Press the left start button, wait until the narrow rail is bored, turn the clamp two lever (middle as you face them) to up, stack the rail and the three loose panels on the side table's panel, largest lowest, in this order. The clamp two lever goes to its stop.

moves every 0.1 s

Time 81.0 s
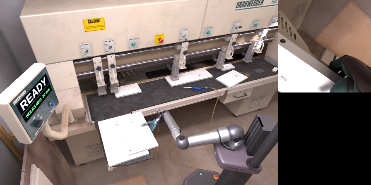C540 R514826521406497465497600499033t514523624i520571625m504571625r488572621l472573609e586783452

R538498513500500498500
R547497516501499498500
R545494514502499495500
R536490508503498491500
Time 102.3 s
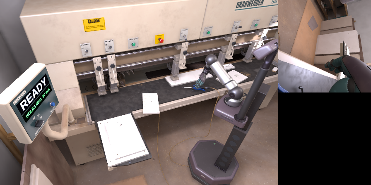C540 R664810657443582504487496401096t515488623i521604625m504606625r487607622l472604602e669712620

B451448484
B452450484
B454452485
B456454486
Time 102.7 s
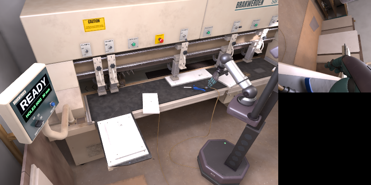C540 R699810663443582507483496402096t515488623i521604625m504606625r487607622l472604602e702712626

B458456486
B461458487
B464461488
B466464489
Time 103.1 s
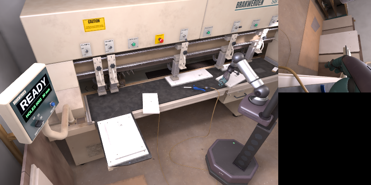C540 R725810667443582509479496402096t515488623i521604625m504606625r487607622l472604602e729712630

B469467489
R500499498 B472470491
B476474492
B479478493
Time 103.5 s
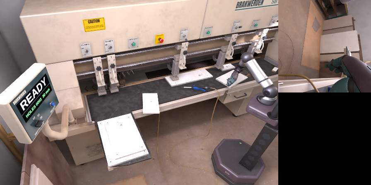C540 R749810669443582511476496403096t515488623i521604625m504606625r487607622l472604602e749712631

B483482494
B486485496
B490489497
B493493498
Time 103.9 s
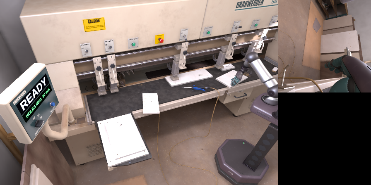C540 R760810670444582511475496403096t515488623i521604625m504606625r487607622l472604602e759712632

hold
hold
hold
hold
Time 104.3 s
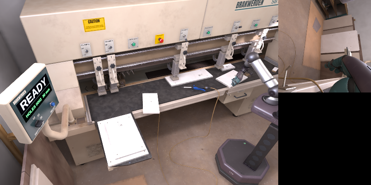C540 R761810670444582512475496403096t515488623i521604625m504606625r487607622l472604602e760712632

hold
R502500519499507499500
R502502538499514498500
R502503555498519497500
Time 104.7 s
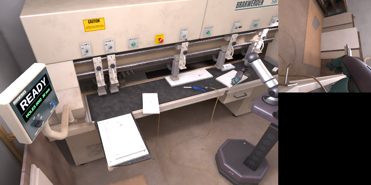C540 R761810674445582514469496405096t515488623i521604625m504606625r487607622l472604602e761714634

R502503561498521497500
R502503562498522497500
R502503562499523497500
R502503563499523497500
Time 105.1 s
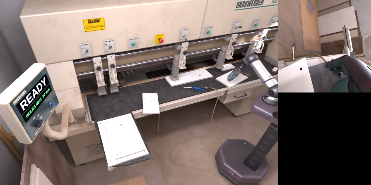C540 R761812694453585524448495415096t515488623i521604625m504606625r487607622l472604602e766721640

R502503563499523497500
R502503564499523498500
R502502564499523498500
R502502564499523497500
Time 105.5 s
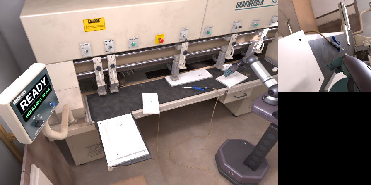C540 R762813715463587532428495430096t515488623i521604625m504606625r487607622l472604602e772729646

R501502560499521497500
R500502543500516498500
R500501524
hold
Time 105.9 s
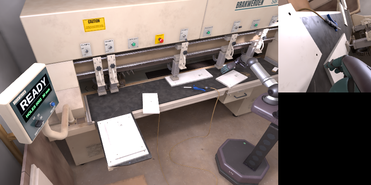C540 R762814731472588537416497445096t515488623i521604625m504606625r487607622l472604602e777736650

hold
hold
R500499499500500500500
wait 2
R498508509
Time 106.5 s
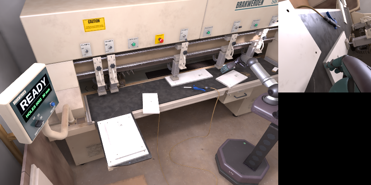C540 R762814732472588538416497446096t515488623i521604625m504606625r487607622l472604602e777737650

R495518518
R494527524
R495530522
R497530514
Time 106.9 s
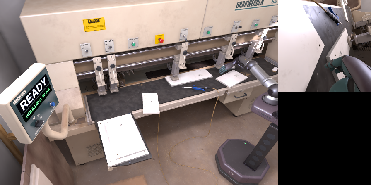C540 R760821738473589538416497446096t515488623i521604625m504606625r487607622l472604602e782748654

R499529504
R506521491
R512511481
R517503473
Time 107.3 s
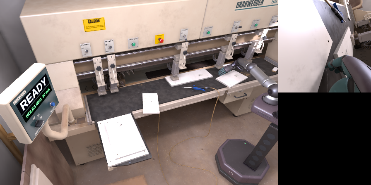C540 R761829738472588538416497446096t514488623i521604625m504606625r487607622l472604602e784753655

R519500468
R521501466t503500500
R520500466i502502499
R519500468t504499500i502503499
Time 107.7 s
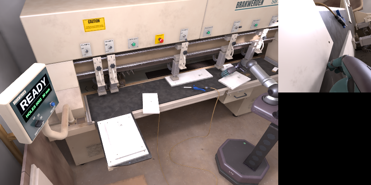C540 R767829730472588538416497446096t513488623i520604625m504606625r487607622l472604602e779743652

R517500470t504499500
R515500474i502504499
R513500478
hold
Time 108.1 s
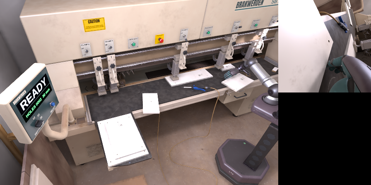C540 R773829721472588538416497446096t515488623i522607624m504606625r487607622l472604602e777737651

R505500492
R502499496
Rt502500500
Ri500499500
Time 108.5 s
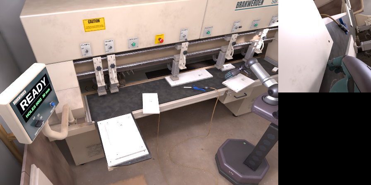C540 R774829719472588538416497446096t515488623i522608623m504606625r487607622l472604602e776736650

hold
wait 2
Ri500499501
hold
hold
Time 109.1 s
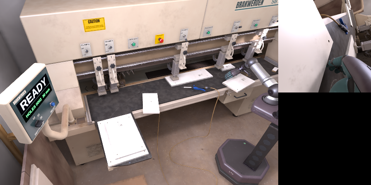C540 R774829719473588538416497446096t516488623i521606624m504606625r487607622l472604602e776736650

Rt501501500
Rt500501500
R498499503t500501500
R495498509t500501500
R493487511t499500500
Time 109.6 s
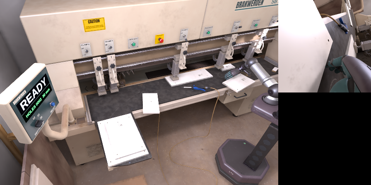C540 R773829720473588538416497446096t516489623i521605624m504606625r487607622l472604602e777737650

R494470509t499499500
R496454505
R497445502
R499453500
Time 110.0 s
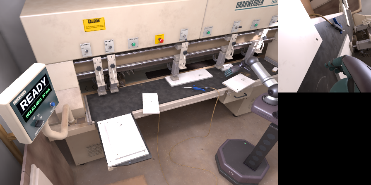C540 R772817722472588538416497446096t515488623i521605624m504606625r487607622l472604602e776732649

R499470500
hold
hold
hold
